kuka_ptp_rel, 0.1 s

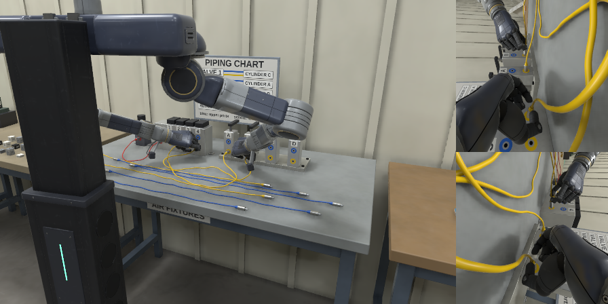R joints 69 67 -115 80 -41 12 40, 577 -279 885, 76 -13 -64, 17 98 0, 7, tips 17 31 106, 18 63 108, 6 43 74, -10 40 66, -22 39 59. L joints 25 58 -99 60 -26 14 31, 620 -36 884, 73 -27 -63, 17 96 -21, 8, tips 18 -31 106, 18 -63 108, 6 -43 73, -10 -40 66, -21 -39 59. Torso joints 647. Base. Camera -701 -522 1366, 92 23 -33, 24 -97 0

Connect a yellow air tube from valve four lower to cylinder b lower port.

R: PTP_REL {A1 0.18, A2 0.02, A3 -0.58, A4 0.78, A5 -0.09, A6 -0.81, A7 0.11}
R: GRIP(0.2)
R: SET_index({index_x 0.2, index_y -1.9, index_z 0.1})
L: PTP_REL {A1 0.31, A2 -0.03, A3 -0.36, A4 0.72, A5 -0.06, A6 -0.51, A7 0.10}
L: GRIP(0.8)
L: SET_index({index_x 0.3, index_y 2.0, index_z -0.9})
